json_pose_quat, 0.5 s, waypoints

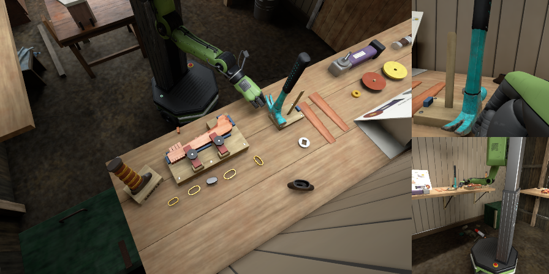R 666 -255 867, 56 26 -79, 75 -56 35, 0, tips 21 44 80, 17 48 125, 6 44 74, -10 40 66. Base. Camera 772 -811 1623, -25 35 -90, 82 57 -1
{"arm": {"position": [0.666, -0.255, 0.867], "rotation": [0.028, 0.822, 0.468, 0.323], "gripper": 0.000, "thumb": [0.021, 0.044, 0.080], "index": [0.017, 0.048, 0.125], "middle": [0.006, 0.044, 0.074], "ring": [-0.010, 0.040, 0.066]}, "base": [0.000, 0.000, 0.000]}

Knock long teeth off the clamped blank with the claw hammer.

{"arm": {"position": [0.675, -0.241, 0.866], "rotation": [0.025, 0.821, 0.469, 0.324], "index": [0.017, 0.049, 0.125], "middle": [0.006, 0.044, 0.075]}, "base": [0.000, 0.000, -0.001]}
